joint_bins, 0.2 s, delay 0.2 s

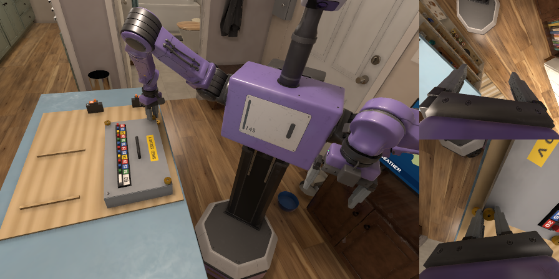R joints 139 26 -84 133 83 -48 -36, 59 -546 909, 0 0 -100, 99 -16 0, 26. L joints 148 65 67 137 -14 -116 107, 300 197 1134, 0 0 -100, 0 100 0, 94. Torso joints 764. Base. Camera 743 54 1562, -69 -29 -66, -46 88 9

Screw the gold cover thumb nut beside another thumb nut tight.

125 128 128 128 130 125 221 0 128 128 128 128 128 128 128 255 128 128 128 128
